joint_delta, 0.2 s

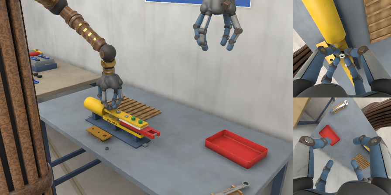R joints 72 88 -84 120 92 -96 -42, 570 -378 525, 0 0 -100, 0 100 0, 102, tips 0 -61 179, 61 0 179, 0 61 179, -61 0 179. L joints 42 75 -131 116 55 -63 -70, 472 153 137, 0 1 -100, 93 38 0, 27, tips 0 24 179, 23 0 178, 0 -23 179, -23 0 179. Torso joints 635. Base. Camera -339 -927 735, 65 65 -38, 71 -71 0

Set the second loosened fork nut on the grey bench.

R501500500500500500500501t500500500i500500500m500500500r500500500 L451551461501516561279499t500501500i500500500m500500500r499500500 B500500500
